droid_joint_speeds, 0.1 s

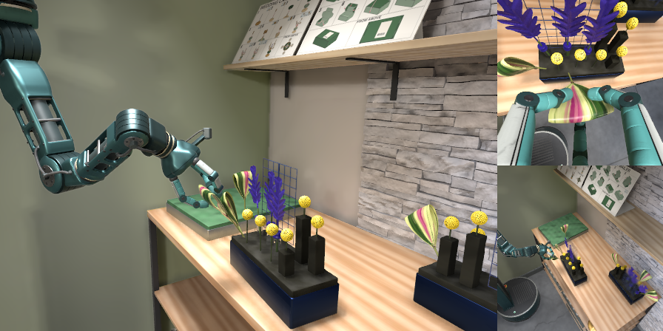R joints 60 22 102 61 -99 80, 453 -345 247, 57 -26 -78, -58 -80 -17, 28, tips 0 -21 150, 18 11 150, -21 12 151. Torso joints 826. Base. Camera 111 -1055 489, 52 83 -21, 85 -53 1

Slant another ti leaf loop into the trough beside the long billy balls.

[-0.06, 0.00, -0.23, -0.03, 0.15, -0.18, 0.91, 0.000, 0.000, 0.000, 0.012, 0.006, 0.008, 0.000, 0.000, 0.000, 0.000, 0.000, 0.000, 0.00]
